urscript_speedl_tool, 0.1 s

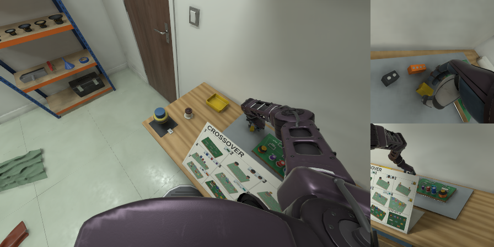R 414 648 385, 0 100 0, 96 0 -29, 30, tips 12 18 104, 20 61 105, 5 60 105, -8 34 55, -18 33 50. Base. Camera 693, 0 84 54, 100 0 0

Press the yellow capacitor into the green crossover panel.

speedl(in_tool([-0.002, 0.004, 0.014, 0.00, 0.00, 0.00]), a=5)
rq_move(161)
set_thumb([0.000, 0.000, 0.000])
set_index([0.000, 0.000, 0.000])
set_middle([0.000, 0.000, 0.000])
set_ring([0.000, 0.000, 0.000])
set_little([0.000, 0.000, 0.000])
set_base([0.000, 0.000, 0.00])
